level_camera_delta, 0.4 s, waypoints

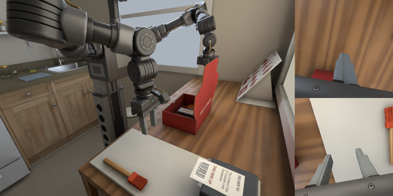R -9 317 441, 5 100 -3, -56 0 -83, 48. L 350 269 881, 6 99 8, 81 0 -58, 0. Base. Camera 431, -2 42 91, 100 5 0

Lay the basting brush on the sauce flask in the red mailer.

R422544381504499506500 L500500500500500500501 B500500500
